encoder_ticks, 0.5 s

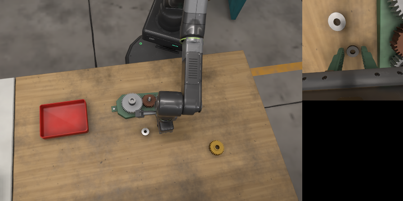R joints -16 47 62 0 71 -101, 662 101 13, 0 0 -100, -89 -45 1, 38. Torso joints 345. Base. Camera 952 85 929, -38 -5 -92, -29 96 7
1870,2587,2751,2047,2857,898,38,345,0,0,2048

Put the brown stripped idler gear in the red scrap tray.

1878,2533,2722,2052,2934,889,49,345,0,0,2048
